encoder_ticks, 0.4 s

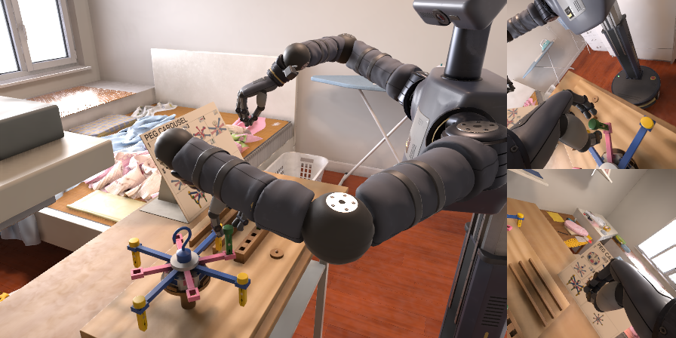R joints 112 49 -98 118 67 -69 66, 545 -142 1146, 14 2 -99, 98 17 14, 0, tips 12 43 122, 21 50 125, 4 51 126, -12 51 122, -27 53 109. L joints 82 48 -75 80 120 -100 -93, 508 247 1041, 3 0 -100, 62 78 2, 31, tips 15 -24 124, 24 -70 125, 6 -70 125, -10 -41 61, -22 -40 57. Torso joints 726. Base. Camera 328 914 1486, 17 -89 -41, -98 -19 0
3328,2602,932,3391,2807,1260,2797,0,12,43,122,21,50,125,4,51,126,-12,51,122,-27,53,109,2982,2598,1191,2956,3409,914,991,31,15,-24,124,24,-70,125,6,-70,125,-10,-41,61,-22,-40,57,726,0,0,2048

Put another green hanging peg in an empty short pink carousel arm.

3328,2602,932,3391,2807,1260,2798,0,13,44,123,22,47,125,4,50,125,-12,51,121,-27,53,109,3001,2607,1211,2985,3424,941,1098,32,15,-23,124,24,-69,125,6,-70,125,-10,-41,64,-22,-40,58,726,0,0,2048
